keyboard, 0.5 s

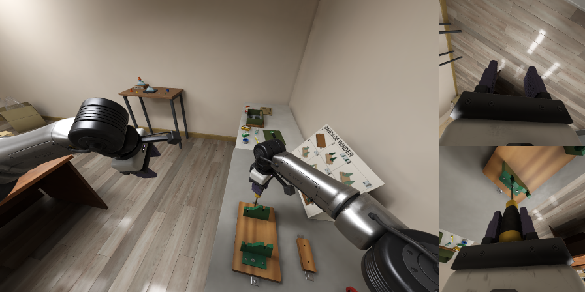R 155 462 353, 0 100 0, -72 0 -69, 31. L -192 285 296, 8 91 40, 4 40 -92, 52. Base. Head 29 37. Camera 654, 0 60 80, 100 0 0

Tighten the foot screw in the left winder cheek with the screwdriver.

R> r2 e2 x31
